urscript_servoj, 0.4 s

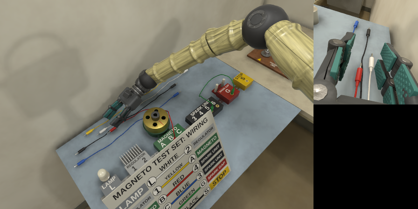R joints 96 29 40 73 30 -48 54, 887 -80 866, 8 92 -38, 100 -9 -1, 44. Torso joints 691. Camera 371 102 1626, 45 -38 -81, -71 -70 -7
servoj([1.6834, 0.5090, 0.6970, 1.2666, 0.5306, -0.8463, 0.9432])
rq_move(155)
set_torso([0.691])

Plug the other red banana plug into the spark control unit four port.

servoj([1.6579, 0.5059, 0.7055, 1.2491, 0.5356, -0.8472, 0.9246])
